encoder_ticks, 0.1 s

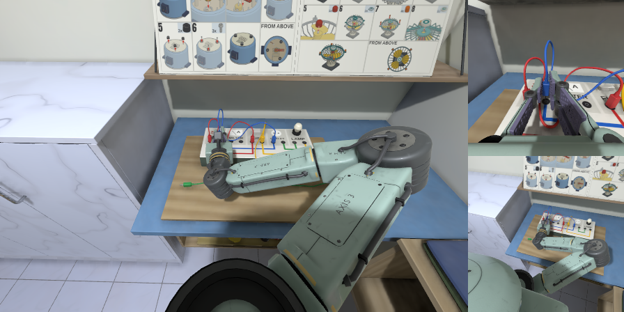R joints 54 105 -114 139 -7 -76 -64, 771 68 915, 99 9 -12, 9 -100 0, 12. Torso joints 617. Base. Camera 237 2 1348, 70 2 -72, 2 -100 0
2663,3241,746,3628,1964,1178,1323,12,617,0,0,2048

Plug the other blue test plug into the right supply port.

2661,3239,743,3627,1961,1177,1323,0,617,0,0,2048
